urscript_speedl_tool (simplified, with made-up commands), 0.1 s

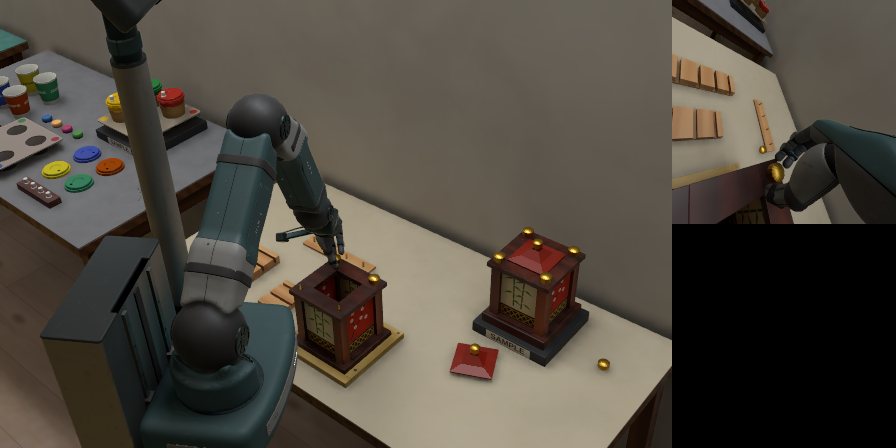R -78 1174 1493, 16 99 -1, 11 0 99, 33, tips 15 23 124, 24 70 125, 7 71 125. Base. Camera 1361, -4 59 81, 100 7 0

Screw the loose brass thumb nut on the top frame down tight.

speedl(in_tool([-0.002, -0.005, -0.001, -0.22, -0.78, -0.85]), a=5)
rq_move(215)
set_thumb([0.000, 0.060, 0.000])
set_index([0.000, -0.050, 0.000])
set_middle([0.000, -0.050, 0.000])
set_base([0.000, 0.000, 0.00])
